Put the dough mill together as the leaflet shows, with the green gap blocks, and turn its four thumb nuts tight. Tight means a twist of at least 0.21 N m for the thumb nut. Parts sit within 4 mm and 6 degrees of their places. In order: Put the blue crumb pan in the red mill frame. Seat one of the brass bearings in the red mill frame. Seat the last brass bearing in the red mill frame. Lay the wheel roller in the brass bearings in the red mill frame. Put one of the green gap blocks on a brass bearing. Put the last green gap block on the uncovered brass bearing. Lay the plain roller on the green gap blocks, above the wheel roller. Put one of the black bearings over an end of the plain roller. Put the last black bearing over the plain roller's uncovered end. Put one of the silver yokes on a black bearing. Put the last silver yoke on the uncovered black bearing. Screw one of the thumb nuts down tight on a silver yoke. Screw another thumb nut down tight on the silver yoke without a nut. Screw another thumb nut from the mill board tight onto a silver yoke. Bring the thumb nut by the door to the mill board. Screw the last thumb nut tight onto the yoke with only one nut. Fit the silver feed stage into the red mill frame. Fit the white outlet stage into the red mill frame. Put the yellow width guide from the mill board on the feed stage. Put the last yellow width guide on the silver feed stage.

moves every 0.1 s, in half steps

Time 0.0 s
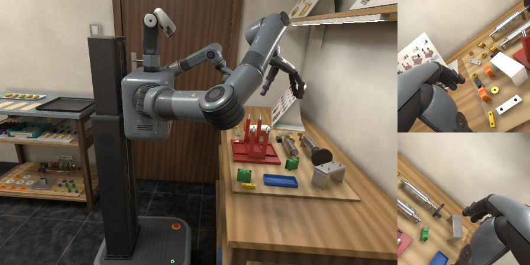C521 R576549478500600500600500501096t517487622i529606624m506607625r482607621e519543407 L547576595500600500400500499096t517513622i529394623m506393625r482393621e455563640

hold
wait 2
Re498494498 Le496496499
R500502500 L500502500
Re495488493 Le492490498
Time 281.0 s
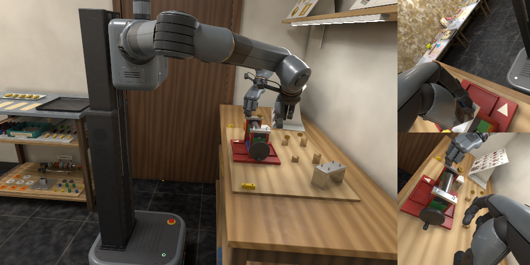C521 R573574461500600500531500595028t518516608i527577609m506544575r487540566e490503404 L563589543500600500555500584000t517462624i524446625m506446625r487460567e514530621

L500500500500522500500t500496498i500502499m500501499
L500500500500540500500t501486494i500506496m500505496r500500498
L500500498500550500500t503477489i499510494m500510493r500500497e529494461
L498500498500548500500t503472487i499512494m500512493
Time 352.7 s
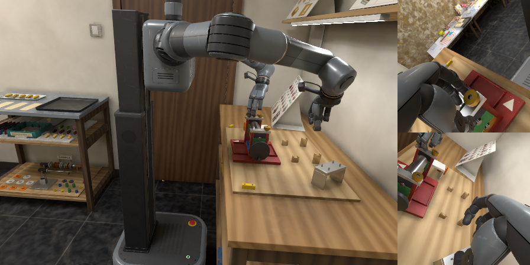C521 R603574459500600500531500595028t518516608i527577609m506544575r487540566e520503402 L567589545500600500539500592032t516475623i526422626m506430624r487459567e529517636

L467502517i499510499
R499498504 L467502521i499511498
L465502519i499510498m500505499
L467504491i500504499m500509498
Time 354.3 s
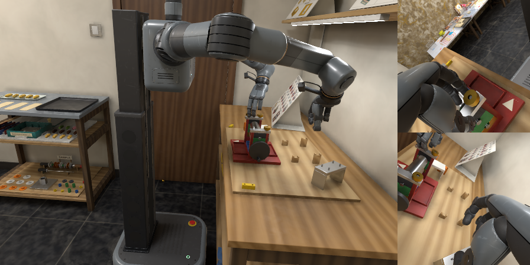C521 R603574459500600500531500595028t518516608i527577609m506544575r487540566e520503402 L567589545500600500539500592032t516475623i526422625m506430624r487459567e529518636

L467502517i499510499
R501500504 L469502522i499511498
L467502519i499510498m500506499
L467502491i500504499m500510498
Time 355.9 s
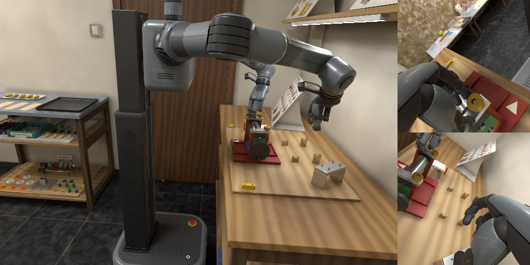C521 R603574459500600500531500595028t518516608i527577609m506544575r487540566e520503403 L568589542500600500539500592027t516475623i526431625m506431624r487459567e532519634

hold
hold
hold
L505500513
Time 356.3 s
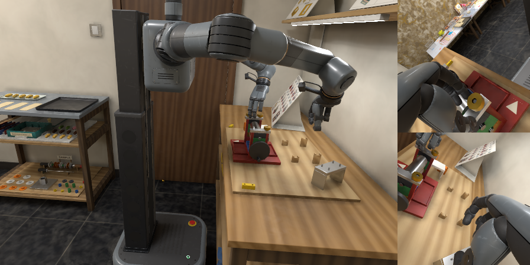C521 R603574459500600500531500595028t518516608i527577609m506544575r487540566e520503403 L568589541500600501539500592028t516476623i526431625m506431624r487459567e532519634

R500500502 L508500526
L495500523
L478502517
L467502519i499508498
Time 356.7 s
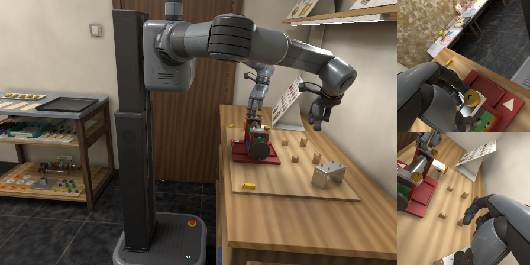C521 R603574459500600500531500595028t518516608i527577609m506544575r487540566e520503403 L567589544500600500539500592032t516476623i526423626m506431624r487459567e529518636

L467502521i499510498
L467502521i499511498
L467504519i499510498
L470504489i500504499m500509498
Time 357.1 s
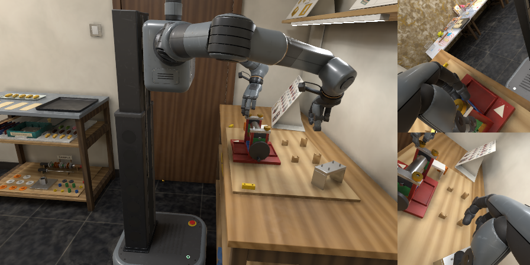C521 R603574459500600500531500595028t518516608i527577609m506544575r487540566e520503403 L560589547500600500539500592031t516476623i525434624m506423626r487459567e524515639

L474502459i500498501m500511498e519506490
L497500460i500496501m500506499e526510485
L521498478m500500501
L530500486
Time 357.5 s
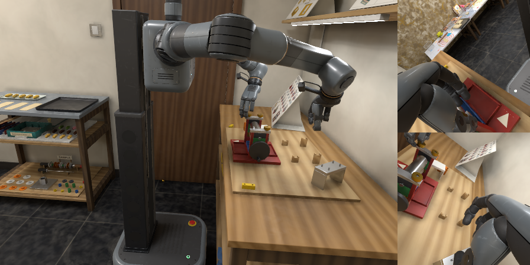C521 R603574460500600500531500595028t518516608i527577609m506544575r487540566e520503403 L559589541499600501539499592028t520477624i526431624m506433624r487459567e528517637

R500498500 L534498487m500498500
R500500498 L535500479t495496500
L534500479t495493499
L529498509t495490498m500499500
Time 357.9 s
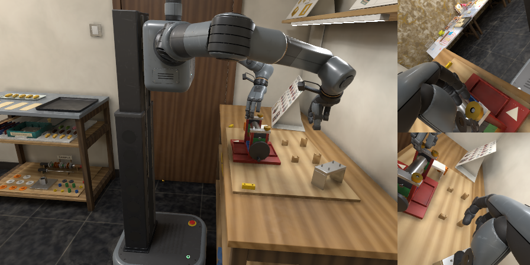C521 R603574460500600500531500595028t518516608i527577609m506544575r487540566e520503403 L566589539500600501539500592032t516480624i526431624m506431624r487459567e532520633

L523498542t498492498
L502498546t501499500
R499498506 L480500526t502502501
L468504505
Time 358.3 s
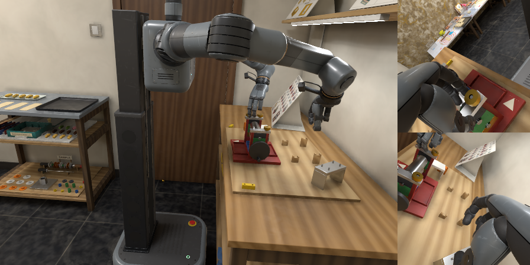C521 R603574459500600500531500595028t518516608i527577609m506544575r487540566e519503402 L568589544500600500539500592031t516475623i526423625m506430624r487459567e529518636

R500500502 L467506493i499509499
R499498504 L479502493i499509499
Li500505500
R500500500 L500500498i500499500
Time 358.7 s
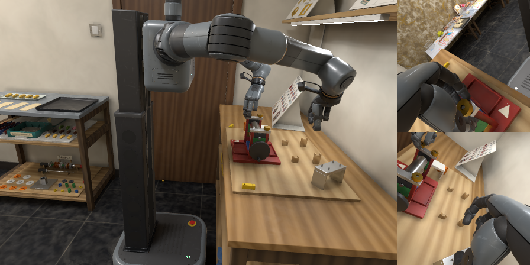C521 R603574460500600500531500595028t518516608i527577609m506544575r487540566e520503403 L563589544500600500539500592028t516476624i525433624m506430624r487459567e528518637

R500500498 L501500496
Lt500497500i500502500m500502500
Lt500494500i500504500m500504500
Lm500505500
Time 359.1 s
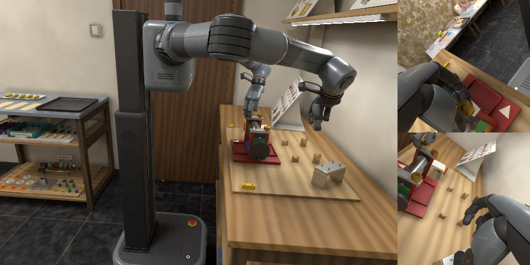C521 R603574459500600500531500595028t518516608i527577609m506544575r487540566e520503403 L563590543500600501539500592024t516474624i525433624m506432624r487459567e528518636

Lt500495500i500504500m500505500
Lt501498499i500501500m500501500
Lt502487496i500506498m500505498r500500499
Lt503475491i499511496m500510495r500500497
Lt504467487i499515495m500514494
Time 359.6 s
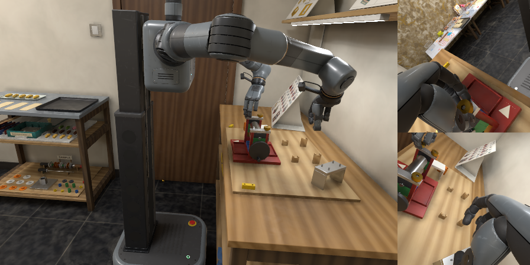C521 R603574460500600500531500595028t518516608i527577609m506544575r487540566e520503403 L563590543500600500539500592019t516471623i525435624m506435624r487459565e528518636

L500498500500504500500t504469487r500500497
L500498498500524500500i499515495m500514494r500500497
L498498498500544500500t504470488
L498498498500554500500r500500497e537510472
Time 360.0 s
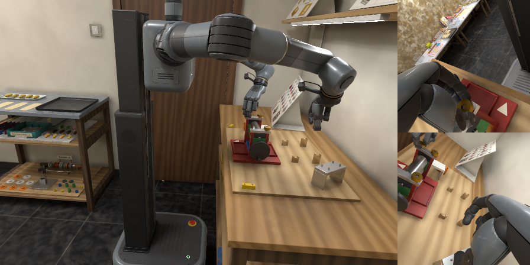C521 R603574460500600500531500595028t518516608i527577609m506544575r487540566e520503403 L563590543500600500558500582018t519470623i525435624m506436624r487459561e531520634

L498498498500556500500
L496498499500558500500t500470488m500512495r500500497
L496498501500558500500
L496498501502558500500t497470487i499517494r500499498
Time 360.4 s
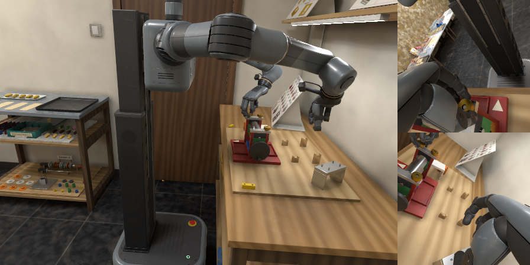C521 R603574459500600500531500595028t518516608i527577609m506544575r487540566e520503403 L563590543500600500586500552017t523470623i525435624m506437624r487459558e539523627

L496500501502554500500
L496498499500536500500t494470487i499515495r500499499
L499498496
Lt493470487i499511496m500513494r500499499
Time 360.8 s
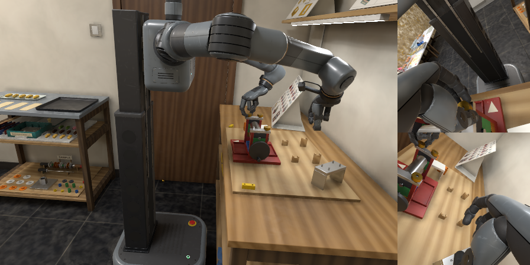C521 R603574460500600500531500595028t518516608i527577609m506544575r487540566e520503403 L563590544500600501594500533016t523470623i525438624m506436624r487458557e543524623

hold
R498500498 Lt494477492i499508498m500510496
Lt497492498i500503499m500504499
L499496494t500501500i500499500m500499500r500501501
Lt500501500i500499500
L501498496498496500500t500501500i500498500m500498500
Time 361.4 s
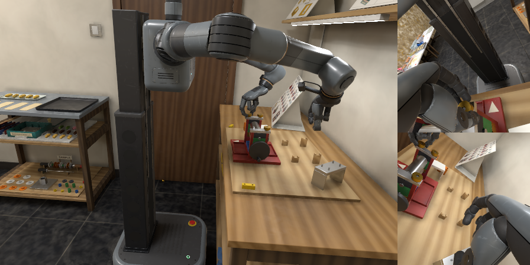C521 R603574459500600500531500595028t518516608i527577609m506544575r487540566e520503403 L563589544500600501595500533020t524472624i525436624m506435624r487458557e543524622

R500500500 L500500498500464500500t499501500i500498500m500497500e483488523
L500502500500430500500t499503500i500497500m500496500
L500502502500414500500t499503499i500497500m500498500
L500500502498416500500t499502499
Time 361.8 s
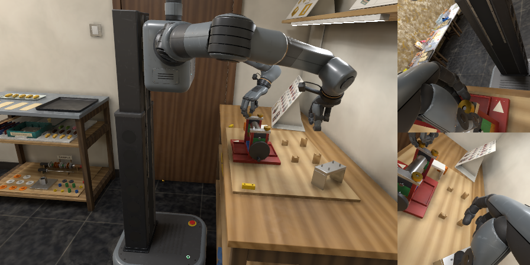C521 R603574459500600500531500595028t518516608i527577609m506544575r487540566e520503403 L563590543500600501573500568026t523475624i525433624m506431624r487458557e536521630

L500498502498446500500t497502500i500499500r500501503
Lt496501500i500499500m500499500r500501505
Lt496500500r500501506
Lt497499500r500500506
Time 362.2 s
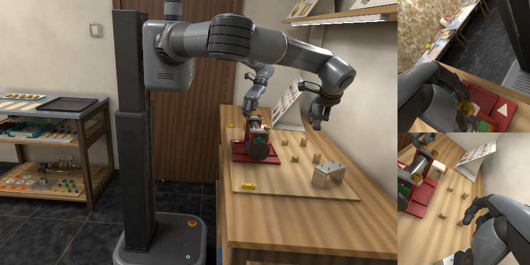C521 R603574459500600500531500595028t518516608i527577609m506544575r487540566e520503403 L563589543500600500555500584029t519476623i525432624m506431624r487460562e531520634

Lt497498500i500501500m500502500r500500505
Lt498496500i500503500m500504500
Lt499496500
Lt500496500i500503500m500504500
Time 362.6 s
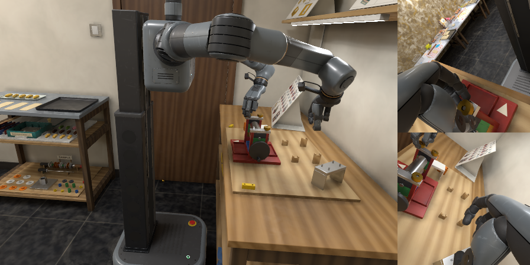C521 R603574460500600500531500595028t518516608i527577609m506544575r487540566e520503403 L563589543500600500555500584023t517473624i525434624m506434624r487460567e531520634

Lt500501500i500503500m500499500
Lt500499500i500499500m500500501
Lt501488497i500504499m500505498r500500498
Lt502477493i499508497m500510496r500500497
L500500500500502500500t502481494i499508498
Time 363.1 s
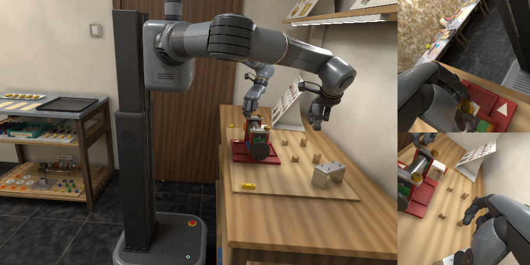C521 R603574460500600500531500595028t518516608i527577609m506544575r487540566e520503403 L563589544500600500555500584019t516471623i525435624m506435624r487460565e531520634

L498500498500520500500t503480493i499509497m500510496r500500497
L498500498500540500500t503480493r500500497
L498500498500550500500t502478493i499510497m500511496r500500497e536510469
L496500499500550500500t501475491i499512497m500511496r500500497
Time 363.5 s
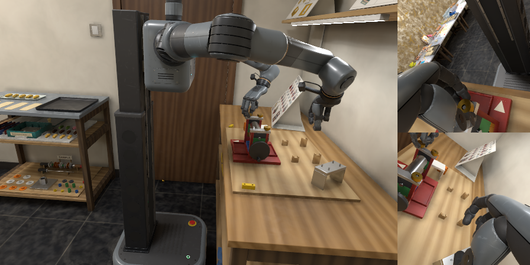C521 R603574459500600500531500595028t518516608i527577609m506544575r487540566e520503403 L563590543500600500576500565018t520471623i525435624m506437624r487460561e536522630

L496498499502532500500t500472489i499514496m500512495r500500497
hold
L496500501r500499498
Lt498472488r500499498
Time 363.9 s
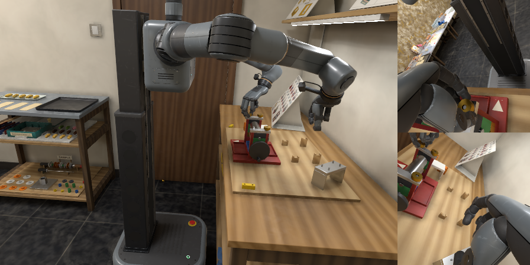C521 R603574459500600500531500595028t518516608i527577609m506544575r487540566e520503403 L563589543500600501582500558018t521470623i525435624m506437624r487459558e539522627

L496500501500504500500
L496500501500518500500
L496500501500532500500t497472489r500499499
L496500501500538502500
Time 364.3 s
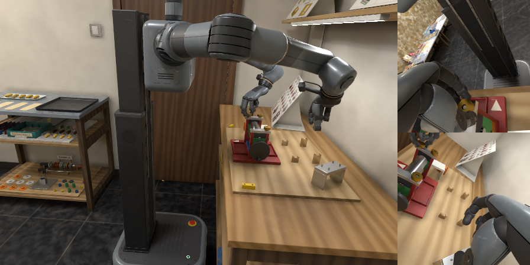C521 R603574459500600500531500595028t518516608i527577609m506544575r487540566e520503403 L563590543500600500589500545018t521470623i525435624m506437624r487458557e541523625

L496500501500536502500
L494500501500524500500
Lt495472489i499515495
hold
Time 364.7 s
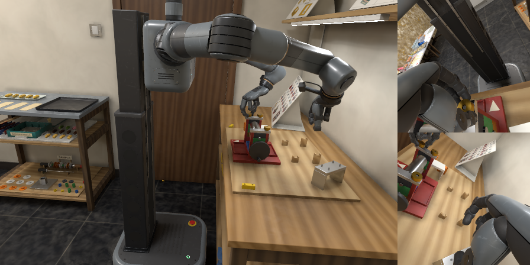C521 R603574459500600500531500595028t518516608i527577609m506544575r487540566e520503403 L563589543500600500594500534018t521470623i525435624m506437624r486458556e543524623

L496500501
hold
Lt497481494i499509497m500507497
L496498501t499495499i500502500m500502500
Lt500501500i500499500m500499500
L496496501t500501500i500498500m500498500
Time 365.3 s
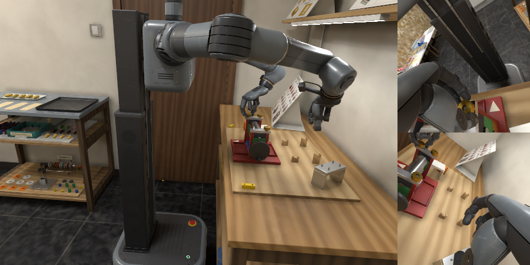C521 R603574459500600500531500595028t518516608i527577609m506544575r487540566e520503403 L563589543500600500594500533022t521473624i525434624m506436624r486458556e543524622

L498492502t499501500i500498500m500498500
L500476500t500501500i500497500m500498500
L502464502500496500500t499505499i501494500m500494500r500501502
L504460511502486500500t498506499i500496500m500494500r500501505e490470518
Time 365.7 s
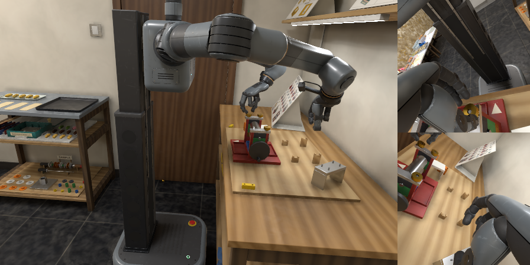C521 R603574459500600500531500595028t518516608i527577609m506544575r487540566e520503403 L563584544500600500594500535029t520476623i526429624m506431624r487458557e543522623

L509464525500474500500t497504500i500497500r500501505
L516476538500460500500m500498500r500501506
L520488550500448500500m500499500r500501505
L523492554500442500500r500501504
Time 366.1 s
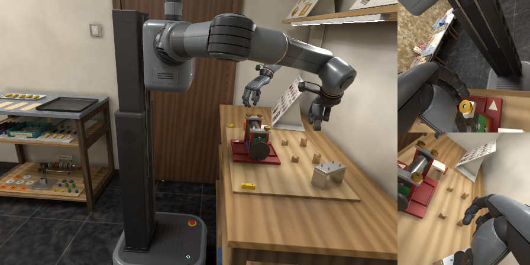C521 R603574460500600500531500595028t518516608i527577609m506544575r487540566e520503403 L567579552500600501578500563035t517479623i526428624m506428624r487460565e535516631

L523492554500442500500r500500503
L525490555500442500500
L525490555500440500500
L523492554500440500500
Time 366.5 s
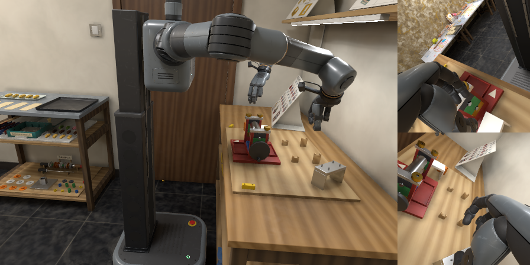C521 R603574459500600500531500595028t518516608i527577609m506544575r487540566e520503403 L572578564499600501543500590035t517479623i526428624m506428624r487460567e522509640

L523492554500440500500
L523490554498440498500
L523490552498442498500
L522492548500448500500
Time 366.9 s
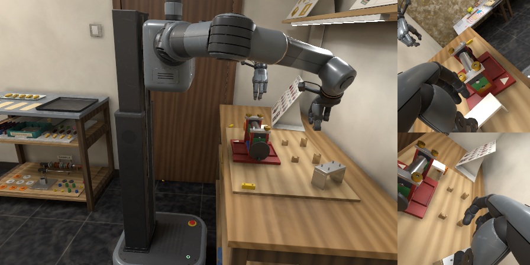C521 R603574460500600500531500595028t518516608i527577609m506544575r487540566e520503403 L577576576500600500500500600035t517479623i526428624m506428624r487460567e510500644

L517494541500456500500
L512496529500468500500
L508498518500482500500
L504498509500492500500
